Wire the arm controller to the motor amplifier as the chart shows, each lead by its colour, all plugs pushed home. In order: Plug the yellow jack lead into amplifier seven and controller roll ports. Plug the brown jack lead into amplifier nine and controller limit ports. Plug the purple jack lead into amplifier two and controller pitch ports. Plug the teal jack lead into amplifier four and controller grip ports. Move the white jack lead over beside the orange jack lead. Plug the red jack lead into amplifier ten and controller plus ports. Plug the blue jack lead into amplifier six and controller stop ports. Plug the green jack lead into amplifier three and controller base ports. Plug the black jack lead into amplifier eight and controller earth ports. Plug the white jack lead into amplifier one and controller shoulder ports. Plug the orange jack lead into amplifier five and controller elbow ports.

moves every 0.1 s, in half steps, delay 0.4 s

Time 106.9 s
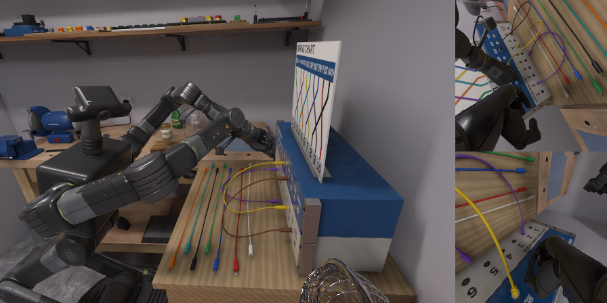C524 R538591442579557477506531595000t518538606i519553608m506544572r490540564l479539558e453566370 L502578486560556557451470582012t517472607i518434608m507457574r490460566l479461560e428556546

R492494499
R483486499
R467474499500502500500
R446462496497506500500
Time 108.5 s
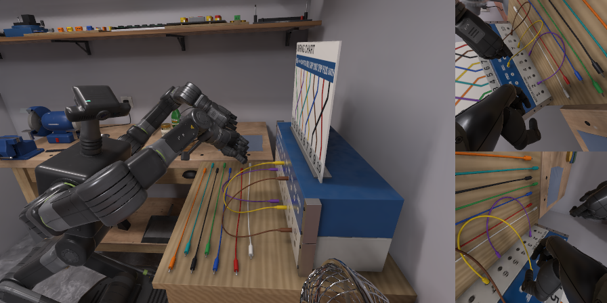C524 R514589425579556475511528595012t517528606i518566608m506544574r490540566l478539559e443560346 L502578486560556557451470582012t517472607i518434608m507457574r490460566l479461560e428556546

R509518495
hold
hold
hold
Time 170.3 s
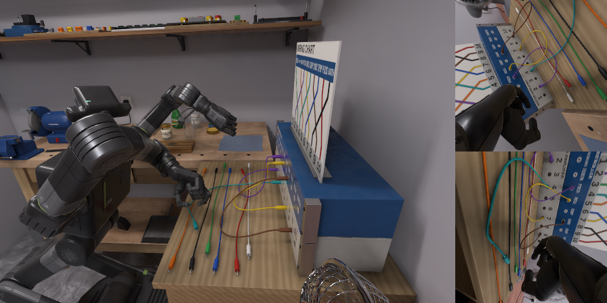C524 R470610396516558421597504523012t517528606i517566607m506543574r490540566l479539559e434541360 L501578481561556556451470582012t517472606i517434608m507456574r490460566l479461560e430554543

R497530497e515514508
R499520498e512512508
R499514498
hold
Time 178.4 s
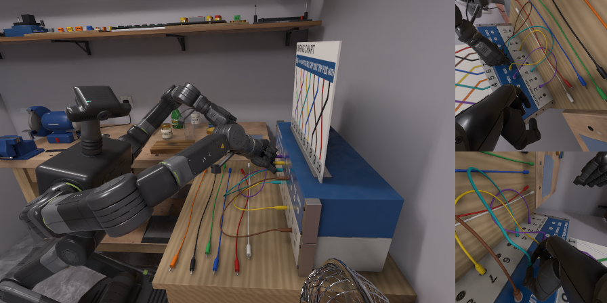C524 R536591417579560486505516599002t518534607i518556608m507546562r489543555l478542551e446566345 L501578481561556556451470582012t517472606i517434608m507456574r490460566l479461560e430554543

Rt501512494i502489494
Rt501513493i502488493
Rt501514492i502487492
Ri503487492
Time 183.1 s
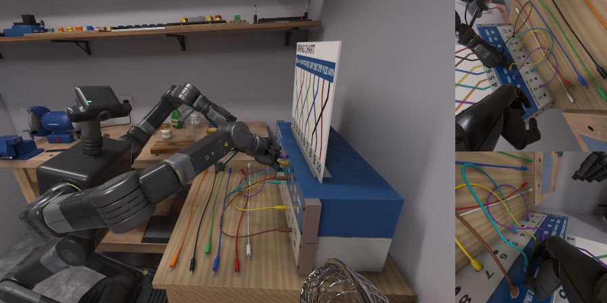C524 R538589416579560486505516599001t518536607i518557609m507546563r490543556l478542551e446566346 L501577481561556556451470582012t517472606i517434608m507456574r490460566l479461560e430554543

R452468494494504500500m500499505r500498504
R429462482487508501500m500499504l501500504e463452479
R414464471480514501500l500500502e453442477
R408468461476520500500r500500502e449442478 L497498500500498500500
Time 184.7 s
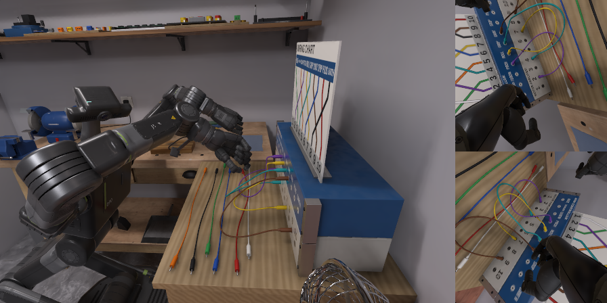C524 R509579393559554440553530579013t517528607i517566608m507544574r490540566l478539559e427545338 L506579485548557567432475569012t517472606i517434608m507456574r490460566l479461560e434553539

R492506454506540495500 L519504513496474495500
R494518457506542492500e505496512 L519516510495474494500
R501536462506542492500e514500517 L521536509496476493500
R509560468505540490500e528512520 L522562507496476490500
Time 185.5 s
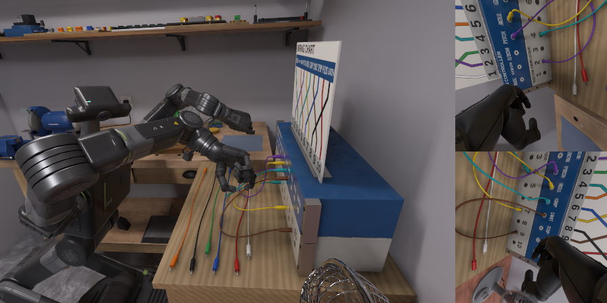C524 R506584375524558422590516539013t517528607i517566608m507544574r490540566l478539559e427543340 L514584491526558577411484542012t517472606i517434608m507456574r490460566l479461560e440552531

R506542492502518493500 L507540499498488494500
R502518496 L501516502
L498504501
hold
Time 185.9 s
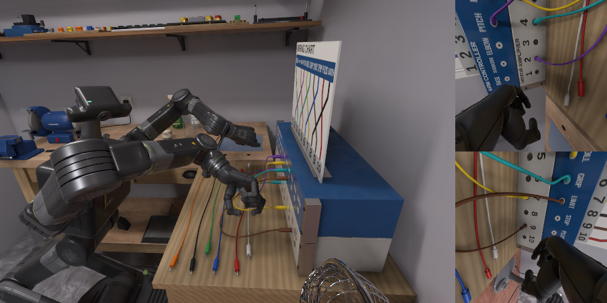C524 R509601371507558419599508515013t517528607i517566608m507544574r490540566l478539559e435548345 L519601492517559579404492527012t517472606i517434608m507456574r490460566l479461560e447557527

hold
hold
R499510498499504498500 L497510500500496497500
R497526497499506496500 L497526500499492496500
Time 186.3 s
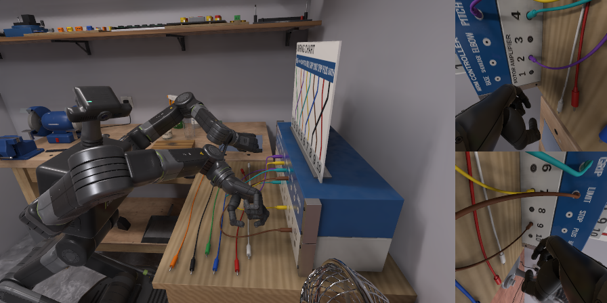C524 R510607370502559419600505507013t517528607i517566608m507544574r490540566l478539559e438551347 L520607492515559579402495522012t517472606i517434608m507456574r490460566l479461560e449560526

R499548498500510494500 L497548497499486496500
R500562497500512494500e526528517 L497560497500482494500e527524474
R500562497500512494500 L497560497500484494500e525524473
R499552498499508496500 L497550500499488496500e520524480
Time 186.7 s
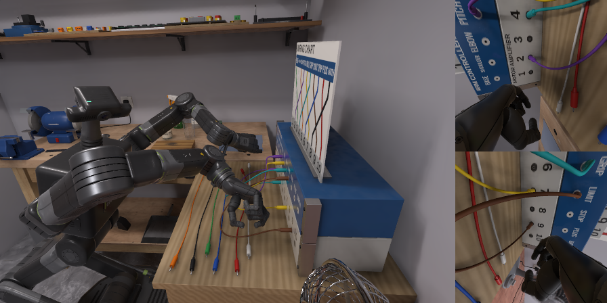C524 R510608369501559419600504505013t517528607i517566608m507544574r490540566l478539559e439552347 L520608492514559579402496520012t517472606i517434608m507456574r490460566l479461560e450560525

R497538500500504497500 L497536500e514518488
R497528500 L497528500
R497518500 L497518500
R497516500 L497516500
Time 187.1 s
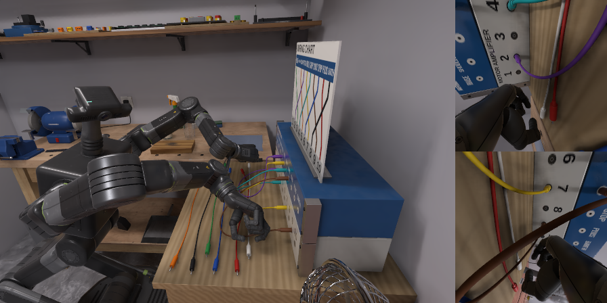C524 R510620369498559419600501498013t517528607i517566608m507544574r490540566l478539559e443556350 L520620492507559580400499510012t517472606i517434608m507456574r490460566l479461560e454565521

L499506498
R499502498i500499499
R499502498
hold
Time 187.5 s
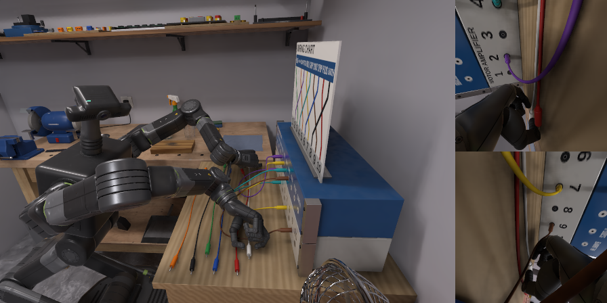C524 R510626369497559419600500496013t517528607i517567608m507544574r490540566l478539559e445560351 L519626492506560580400500508012t517472606i517434608m507456574r490460566l479461560e456568520

Ri500499500 Lt502501500
Rt502501500
Lt502501501
Rt502505500i501495500 L499502498t501496501i500505501
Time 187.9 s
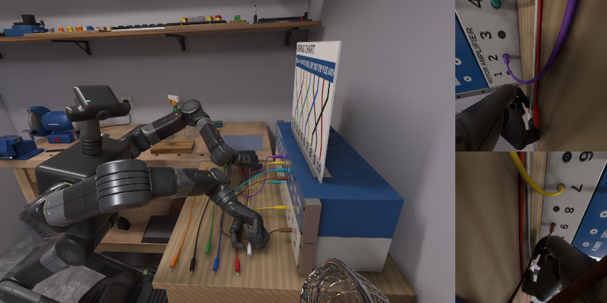C524 R510626369497559419600500496013t516528606i517566607m507544574r490540566l478539559e446560351 L519626492507560580400500508012t516472606i517434607m507456574r490460566l479461560e456568520

Rt501505500
Lt501495500i501505500
Ri501495500 Li501506500
L496504501i501506499
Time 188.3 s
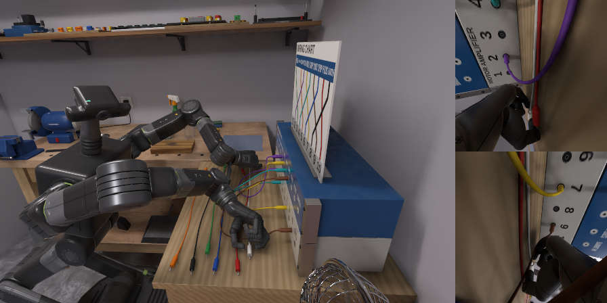C524 R510626369497559419600500497012t516528606i517566607m507544574r490540566l478539559e446560351 L519626492507560580400500508012t517472606i517434607m507456574r490460566l479461560e456568520

Rt501502500i501495500 Lt501498500i501506499
Rt501503500i501495500 Lt500498500i501506499
Ri500495500 Lt500497500i501506499
Rt500503500i500495500
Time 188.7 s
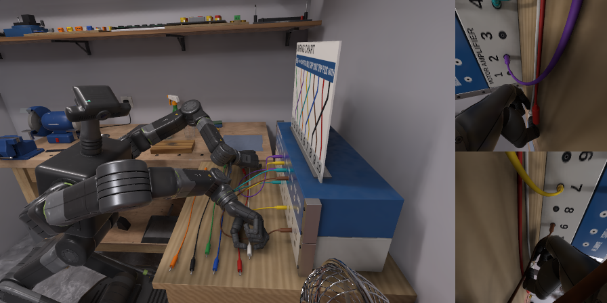C524 R510626369497559419600500497006t517532606i518562608m507544574r490540566l478539559e446560351 L520626491507560580400501508005t517468606i518438609m507456574r490460566l479461560e456568520

Rt501502498i501496498 Lt501498498i501504497m499500499
Rt502510494i503489493m500500498r500500498l501501498 Lt502490494i503511493m500500497r500499498l500500497
Rt503518489i504482488m500500497r500500497 Lt503483489i504518488r500500497l501500497
Rt503520488i504480487m500500497l501501497 L497506500501500502500t502481489i503519488m500500497r500500497
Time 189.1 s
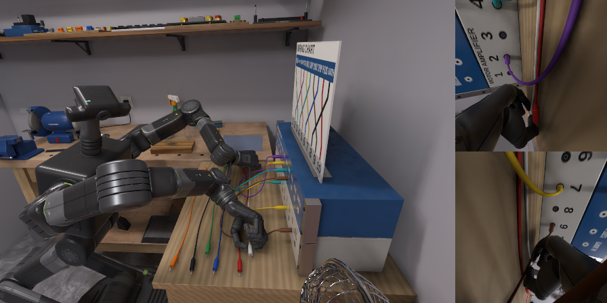C524 R510626369498559419600499497002t517534606i518559608m507544574r490540566l478539559e446560351 L520626491507560580400501508002t517466607i518442608m507456574r490460566l479461560e456568520

Rm500500497r500500497 Li502520487m500500497r500500497l501499497
Rm500500497r500500497l500500498 Lt503480488m500500497r500500497
Rm500500497r500500497l500500498 Lm500500497r500500497l500500498
Rt503520487i505479486m500500497r500500497l500500498 Lm500500497r500500497l500500498
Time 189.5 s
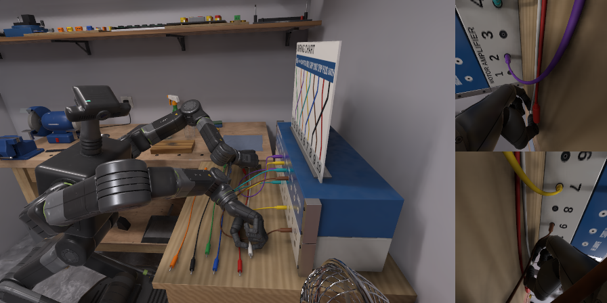C524 R510625369498559419600499496000t518536605i520558608m507544572r490540564l479540557e446560351 L520625491507560580400501508000t518465606i520442607m507456572r490460564l479461557e456568520

hold
Rm500500497r500501497l500501498 Lm500500497r500499497l500499498
hold
Rm500500497r500501498l500501498
Lt503480487m500499498r499499499l500499499
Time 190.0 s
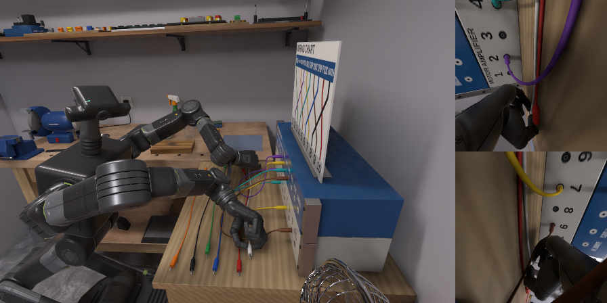C524 R510626369498559419600500497000t517536606i518558608m507544567r490540560l479540554e446560351 L520626491507560580400501508000t517465606i519442608m506456567r491460559l479460554e456568520

Rt503521487m500501498r500501499l500501499
L496504501
R496496498 L496498501r500499499
R494488500r499501499 L494490500
R489470502 L489472499
R481452506t502518489i504482488r500501499l500500499 L479452497500502500500t502482488i503518488r500499499l500500499
R463442509498498501500t502513492i503486491m500501499r500501499 L460444497500504500500t502486491i503514491m500499499l500499499
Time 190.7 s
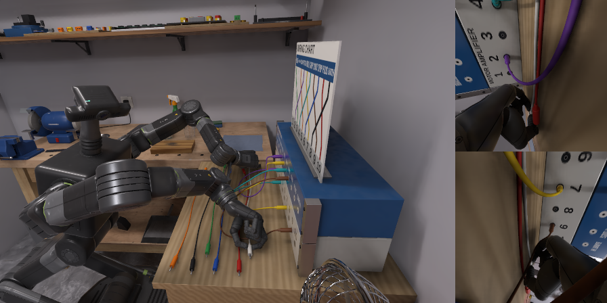C524 R510626369498559419600500497001t517536606i518558608m507545563r490542557l478542551e446560351 L519625491507560580400501508001t517465606i519442608m506455563r490458557l478458552e456568520

R443444510500496503500t501510494i502488493 L442444500500508503500t501490494i501510494m500499498l500499499e471466525
R424448510500494506500e462458480 L425448502502510506500t501491495i502509495m500500499e465464530
R413456510500494506500t501513493i503487492m500500501e458460479 L416454504502510506500t501490494i502510494e465466536
R410470509t502515492i504485491m500499501e466468482 L412470505501506504500t501488493i503512493m500500501
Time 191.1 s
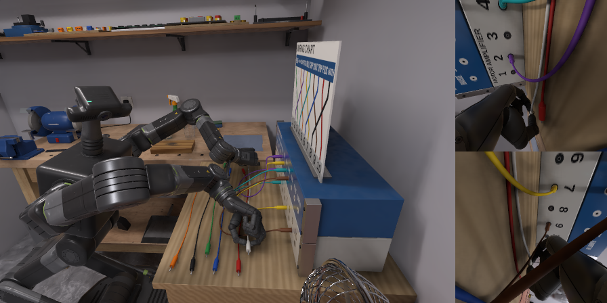C524 R509621370497559419600500497001t517536607i518558609m507545562r490543556l478542551e444558350 L518621491507559580400500508001t518465606i519443608m506455563r490457556l478458551e455566521

R410486506500502503500t502517490i504483489e475478487 L410486506t501486491i503514491l500501500
R412504505500508500500t502519488i504481487e486486496 L410504509500494500500t501483490i503516490e479478510
R415518505500510497500t503521487i505480486e495494504 L413518510499490496500t502482488i504517488e485474498
R420532503502512496500t503522486i505479485e502494514 L421530510499488496500t502480486i504519486e488470484
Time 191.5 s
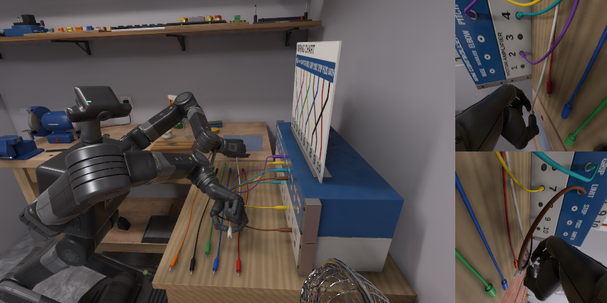C524 R495611372499559419600503501002t518535606i518557609m507546562r490543555l478542550e436549346 L505611491511559580401498515001t518465606i518443608m506455562r490457555l478457550e448559527

R432538501500510497500e502484530 L434538510499488496500e497482479
R453546501500508497500e512492532 L454546508e511500482
R473552500e521510524 L474552507e522518486
R490548498 L490548504t502482488i504518488
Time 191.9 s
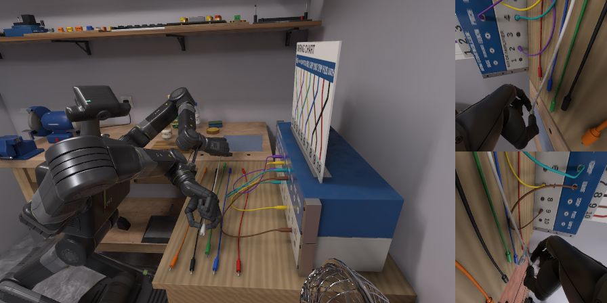C524 R478611373497559419600502498001t518535607i519557609m507545563r490543555l478542550e433546345 L487611493510559580401499513001t518465606i519443608m506454562r490457555l478458550e443555530

R497538497500502500500t502518489i504482488 L498538501t501486491i503514491m500500499
R497522497t502514492i503486491m500501499r500501499 L498522501500498500500t501490494i502510494l501499500
R497512497t501511494i502489493 L497510500t501491495i502509495
L497504500
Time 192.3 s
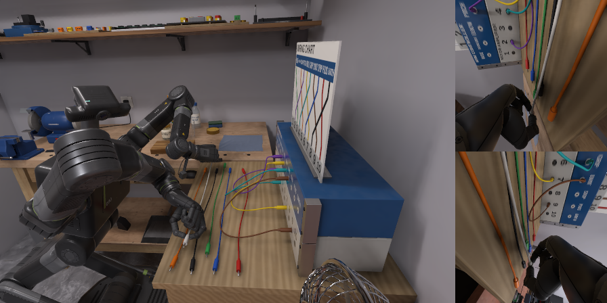C524 R467619373495559419600500493001t518535607i518557609m507545563r490543555l478542550e434545350 L477620494507559580400501508001t518465606i519443608m506454562r490457555l478458550e444553527

Rr500500501 Lm500500501
Lt501489493i502511493l500501500
Lt501487492i502513492
Lt501485491i502515491
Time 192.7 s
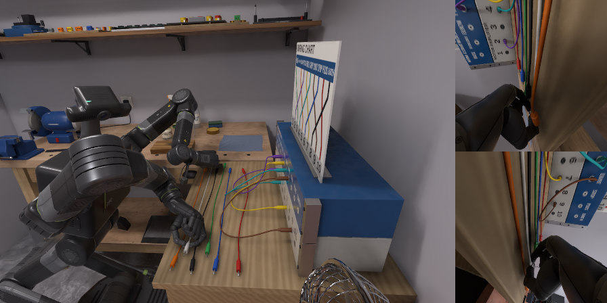C524 R467625372494559419600500492002t518535607i518557609m507546562r490544555l478542550e437548351 L477625495506559580400501507001t518465606i519443608m506454562r490457555l478458550e447556526

Lt502483489i502517489
Lt502481488i502518488
Rt501513493i503487492m500499501 Lt503480487i503519487
Rt502516491i504485490l501500501
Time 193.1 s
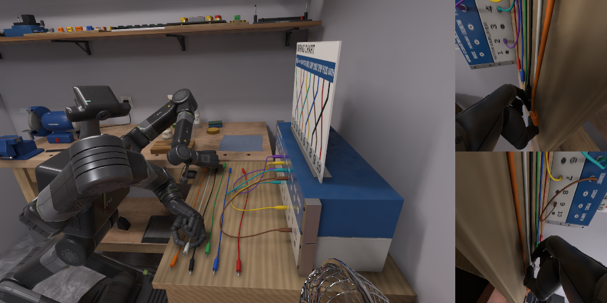C524 R467625372494559419600500492002t518535607i518557609m507546562r490544556l478542550e438548351 L477625495506559580400501507001t518465606i520443608m506454562r490457555l478458550e447557526

Rt502514492i503487491m500499502r500499501 Lt501489494i501511494
R499498498t500506496i501495495m500499505r500500503l500499501 L497500500t500500499i501500500
R499496498t500497499i500505498m500499506r500496506l501497505 L498498501t500501500i500499500
Rt500492501i499509499m500498508r500496507l501498508 Lt500502500i500498500
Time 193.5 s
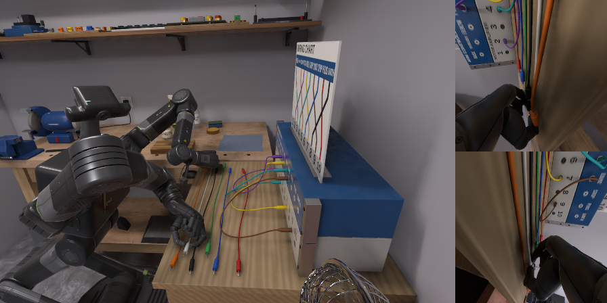C524 R467625372494559419600500492002t518535607i518557609m507546562r490544556l478542550e438548351 L477625495506559580400501507001t518465606i519443608m506454562r490457555l478458550e447557526

R497496500t500491502i499509500m499500507r500498507l501499507 L497496500t500503501i500497500
R497494500t500494501m499500505l500500504 Lt500504501i500497500
R497492500i500501500r500500502 L497492500t500508500i499492499m500501504r500502504l501502502
R497490500t500501499m500500501r500500501 L499488498t500506500i499494500m500501506l501502505
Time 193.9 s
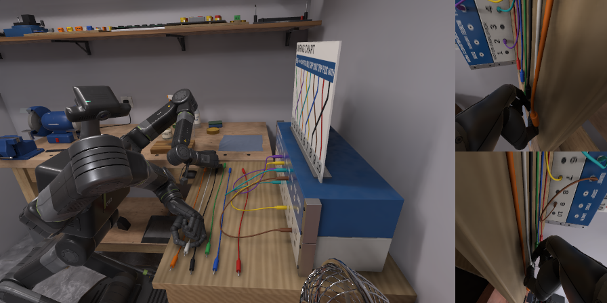C524 R467625372494559419600500492001t518535606i518558607m507544567r490542559l478541552e437548351 L477625495506559580400501507002t517466606i519443608m506454562r490457555l478458550e447557526

R498478501 L499476498t500503500i499496500m500500506r500502507l500501504
R500460500 L497460500t500499500m500500506r500501504l500501506
R505444496 L504444499t500498500m500501505
R512436492500498503500 L513434494500502503500m500501504r500500502l501500504e471470509
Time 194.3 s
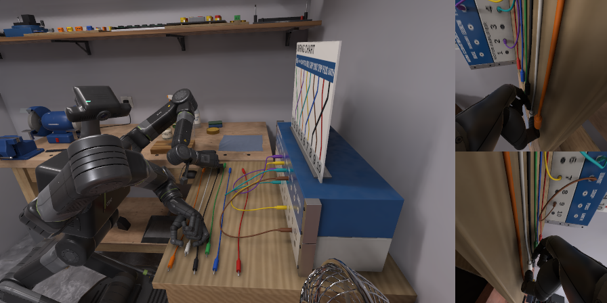C524 R467624372494559419600500492014t517527607i517567607m506543574r490540566l479539559e437548351 L477625495506559580400500507009t517471607i518438608m506455563r490457556l478459551e447556526

R531430487500496506500 L534430484501504504500m500501503r500500502l501500502e476470500
R553428478499496508500e464484471 L556426476501504507500r500500502e487474488
R569426469501494510500e469490471 L570426468502506509500r500500502e499480477
R576424466501494510500e476492476 L580422465502508511500r500500502e504480468
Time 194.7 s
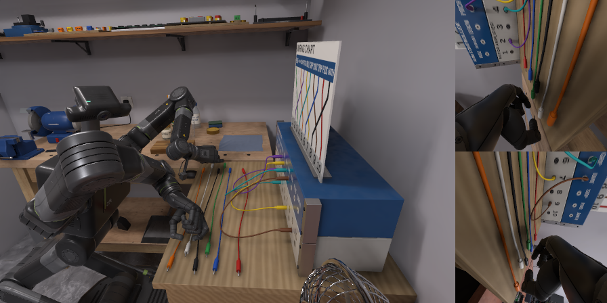C524 R468618372494559419600500492012t517528606i518566607m506543574r490540566l479539559e433545349 L477618495506559580400501507013t517473607i517434608m506456571r490460562l478461557e444553528

R575424467501492510500e486498483 L580424465502508511500e508482461
R575424467499492511500e493500492 L580424465502508511500
R573430468501492510500 L576430466502508509500
R569442469499492508500e515516495 L573442468501508507500
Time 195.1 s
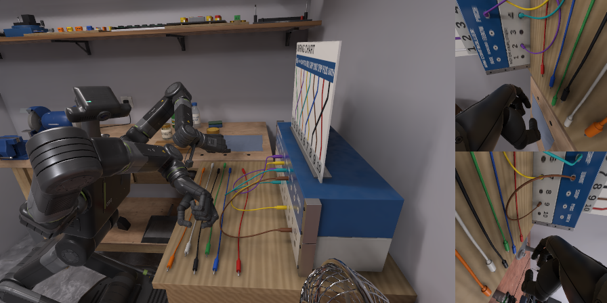C524 R477604369493559419600505495012t517528606i518566607m506543574r490540566l479539559e426541343 L487604491505559580401496510012t517472607i517434608m506457574r490460565l479461559e440548526

R554478474500492503500e522528489 L559476473500506503500
R534524481499494496500e521534482 L538524480499506496500
R516566488499494490500e519536479 L518566487499506490500
R503590495499494487500e514534477 L503590492498506486500
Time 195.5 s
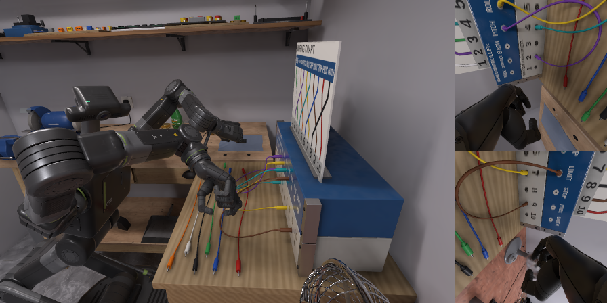C524 R493589362492558419599513500012t517528606i518566607m506543574r490540566l479539559e424541341 L504590484504559581402487515012t517472607i517434608m506457574r490460566l479461559e443545518

R497586497501494486500 L496588495497506487500
R496566498501496489500 L496566498496504490500
R497536500 L497536500
R497514500 L497514500
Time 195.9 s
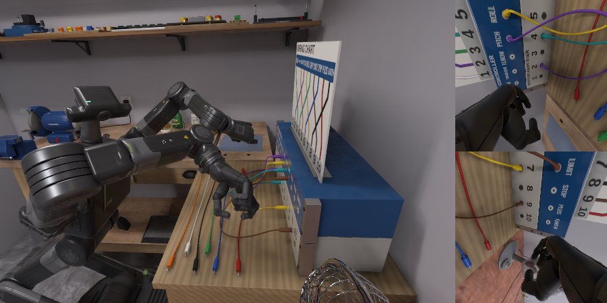C524 R501592358496558419599512504012t517528606i518566607m506543574r490540566l479539559e428547337 L513592479508559580402488518012t517472607i517434608m506457574r490460566l479461559e447547513

hold
hold
hold
R498498501
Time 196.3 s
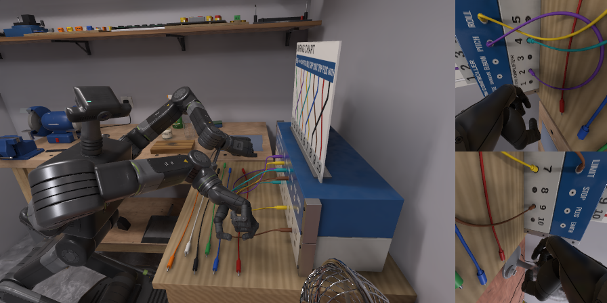C524 R502606357502559419600505507012t517528606i518566607m506543574r490540566l479539559e430552334 L513606478514559579402495521012t517472607i517434608m506457574r490460566l479461559e450552514

hold
R498498504 L498498501
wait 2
R498496501
L498498501
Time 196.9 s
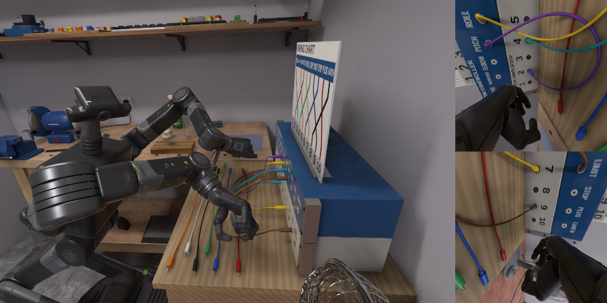C524 R501607357502559419600505507012t517528606i518566607m506543574r490540566l479539559e431552334 L513607478514560579402495521012t517472607i517434608m506457574r490460566l479461559e450553514

hold
R498500501 L498500501
R500510500500502497500 L498512501500492497500
R500526500500506497500 L498526501499484496500
R503546500500510494500 L498546501500474494500e526520459
R504560499499512493500 L498558501500466494500
R504560499499510493500e530526516 L498560501500468494500
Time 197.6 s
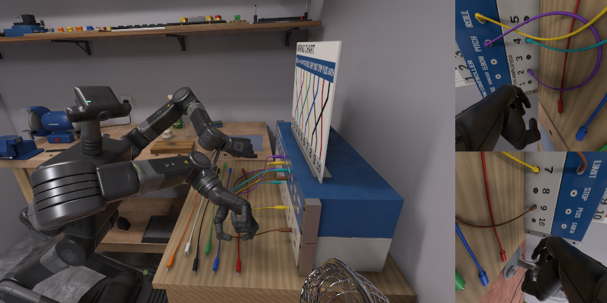C524 R502606358502559419600505507012t517528606i518566607m506543574r490540566l479539559e431552335 L513607479514560579402495521012t517472607i517434608m506457574r490460566l479461559e450553514

R502552499499506496500e523522512 L498552501499474496500
R500540500500504497500e519520510 L496540501500486497500
R498530501e515516508 L496530501
R498520501 L497520500
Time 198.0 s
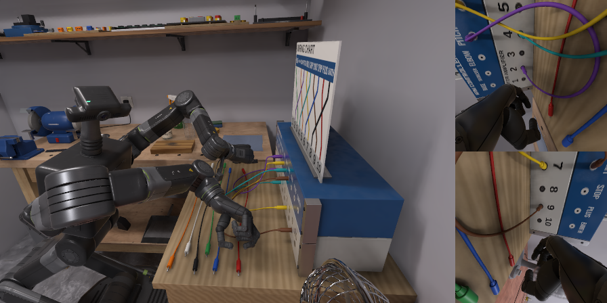C524 R502615358500559419600502501012t517528606i518566607m506543574r490540566l479539559e435556336 L513615479503559581400498505012t517472607i517434608m506457574r490460566l479461559e455556508

R498512501 L498514501
R498508501 L498508501
hold
Lt501500500
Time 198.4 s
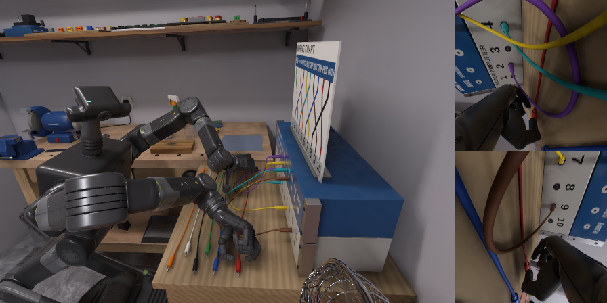C524 R503624357498559419600500497012t517528606i518566607m506543574r490540566l479539559e439560338 L512624479495559580400500493012t517472607i517434608m506457574r490460566l479461559e459562504

hold
Ri500500501 Lt502500500
Rt501504501i500496501 Lt501495500i500505500
hold
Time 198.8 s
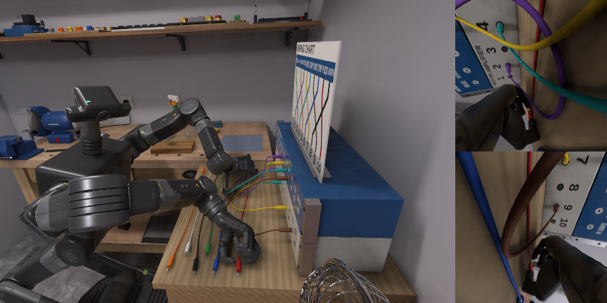C524 R503626357498559419600500497012t517528606i518566607m506543574r490540566l479539559e440560339 L512626479495559580400501493012t516472606i517434608m506457574r490460566l479461559e459563503

R497502500t501504500i501495500 L498502501i501505500
Rt501503500i501494500 Li501505500
Li501505500
Rt501502500i501494500 Lt501499500i501506499
Rt501502500i501494499 Lt501498500i501506499
